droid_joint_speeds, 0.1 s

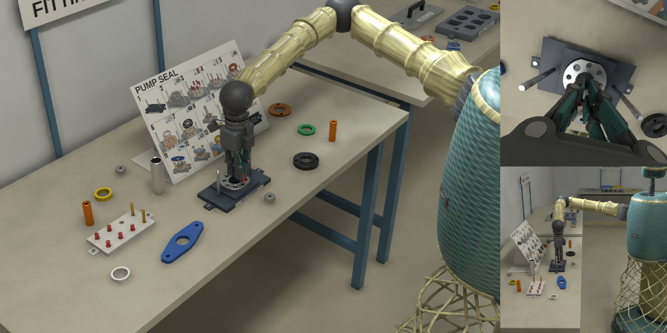R joints 104 57 71 113 95 80 -86, 682 -272 72, -1 0 -100, -64 -77 0, 9. Torso joints 620. Base. Camera 632 1157 1112, 1 -81 -58, -100 -1 0

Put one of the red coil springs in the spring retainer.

[-0.03, 0.00, 0.00, -0.05, 0.05, -0.02, -0.10, 0.94, 0.000, 0.000, 0.000, 0.00]
